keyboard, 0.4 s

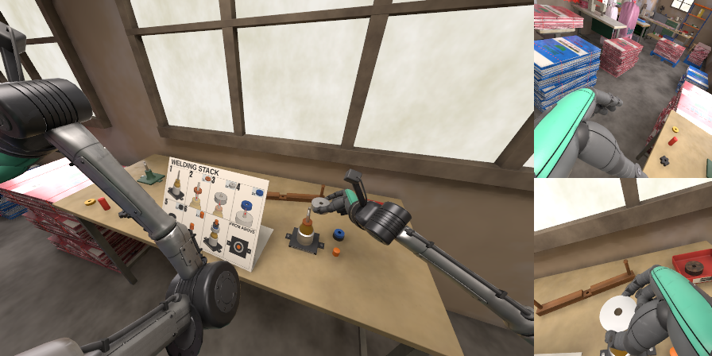R 168 369 419, -59 63 50, 64 0 77, 33, tips 15 13 124, 14 77 125, 6 45 63, -11 42 56, -22 42 51. L -422 142 289, -42 60 68, 85 0 53, 96, tips 15 12 123, 21 -106 124, 4 -106 125, -13 -107 122, -28 -104 102. Base. Camera 567, -1 54 84, 100 1 0

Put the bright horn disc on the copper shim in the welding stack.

R> a22 f10 w11 x15
